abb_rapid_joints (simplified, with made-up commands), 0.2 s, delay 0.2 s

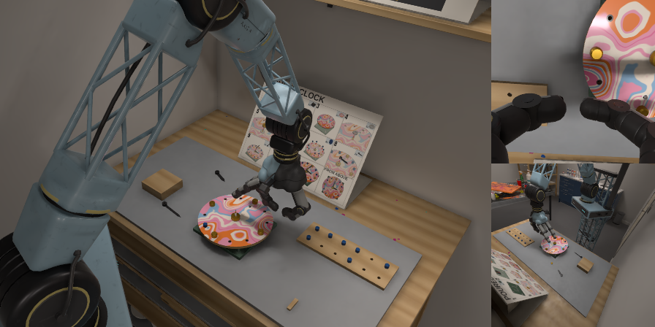R joints -18 34 8 114 -7 34 -89, 604 247 976, 0 0 -100, -49 87 0, 13, tips 0 -19 157, 30 124 157, 0 17 160, -30 125 157. Torso joints 582. Camera 164 -516 1778, 32 74 -59, 92 -39 2
MoveAbsJ [-18.3,33.5,7.6,113.6,-7.3,33.6,-88.7], v10, fine, tool0;
g_MoveTo 13.0;
Set_thumb [0.0,-19.3,157.5];
Set_index [30.3,124.4,156.8];
Set_middle [0.0,17.1,160.1];
Set_ring [-30.3,124.8,156.9];
Set_torso [582.3];

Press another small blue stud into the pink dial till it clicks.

MoveAbsJ [-17.7,39.0,2.0,105.5,-2.5,35.8,-75.8], v200, fine, tool0;
Set_thumb [0.0,-19.0,157.6];
Set_index [30.3,124.0,157.3];
Set_middle [0.0,16.6,160.0];
Set_ring [-30.3,124.9,157.2];
